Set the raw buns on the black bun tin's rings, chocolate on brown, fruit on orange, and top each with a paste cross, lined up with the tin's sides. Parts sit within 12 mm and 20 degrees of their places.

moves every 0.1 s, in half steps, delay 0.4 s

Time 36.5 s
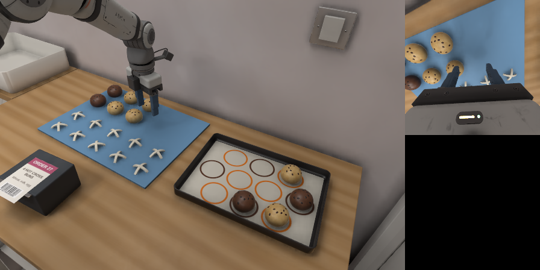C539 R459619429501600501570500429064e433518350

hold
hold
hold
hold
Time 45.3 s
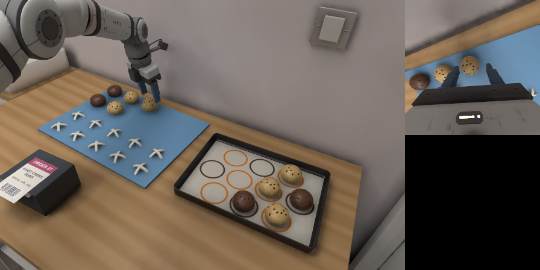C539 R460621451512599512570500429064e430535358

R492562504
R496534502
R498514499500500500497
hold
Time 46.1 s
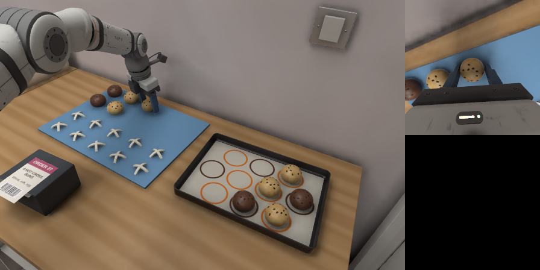C539 R458632452512599512570500429058e430542361

R500496500
R500480500500500500497
R502460497
R514438483500502500500
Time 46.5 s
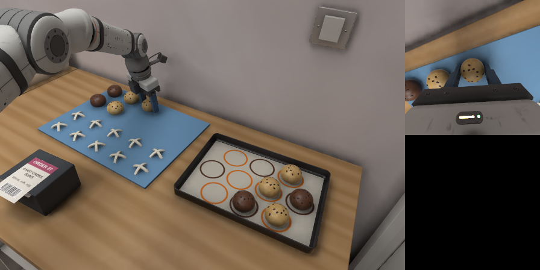C539 R458632452512599512570500429054e430542361

R531428465500504500497
R551444443500504500500
R565472426500504500500
R572492419500506500497
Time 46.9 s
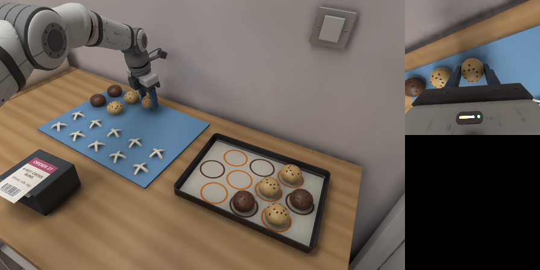C539 R459627451512599512570500429052e430540360

R573496417500506500500
R573498417500504500500
R573498417500504500500
R573498417500506500497
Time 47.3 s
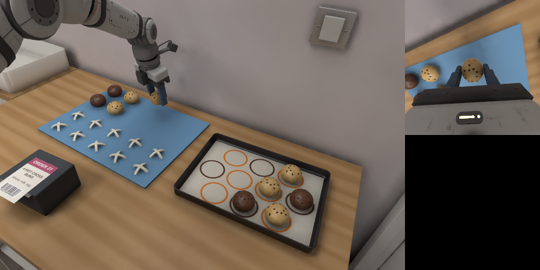C539 R470618439513598512568500427050e434524353

R572498419500506500500
R572498419498506499500
R573498417498506499500
R573500417
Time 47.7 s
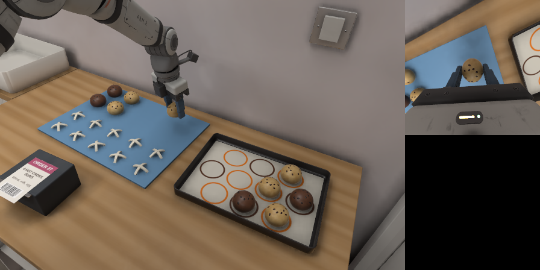C539 R485618422513598512565500424048e442514344

R573498417500504500497
R573500417500506500500
R572500419500506500500
R572504419500506500500
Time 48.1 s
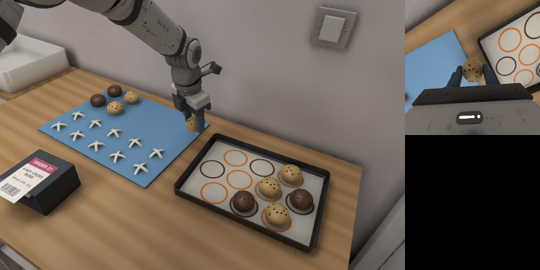C539 R501618405514598511562500422047e450508336

R571510420
R562518431498504499500
R547524445498504499500
R526518469
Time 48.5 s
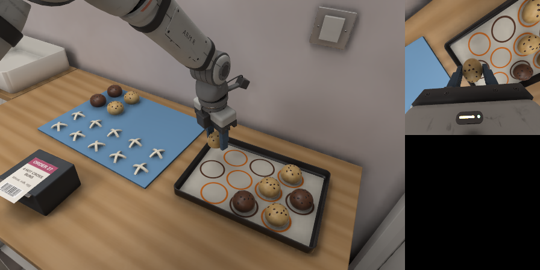C539 R516618388514598511559500420046e458505327

R511506488
R501498498500500500500
hold
hold
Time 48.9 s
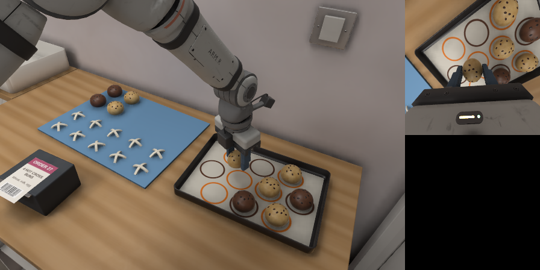C539 R527622374514598510557500418046e465506320

R505532496
R510562490
R508562491
R504534498500500500518
R498512499
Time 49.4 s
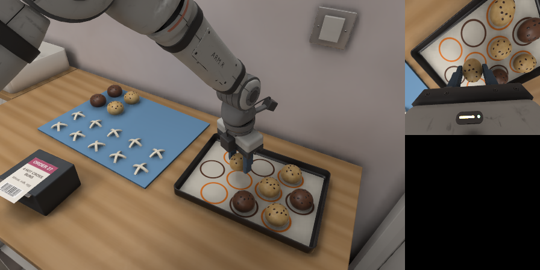C539 R528622374514598510557500418046e466506320

hold
hold
hold
hold
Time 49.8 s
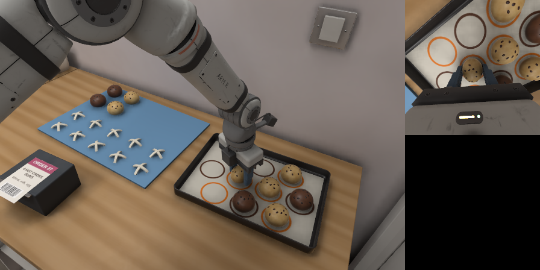C539 R530633373514599510557500418048e470512322

R500474500
R498446503
R477428516499496502500
R454430532498492503500
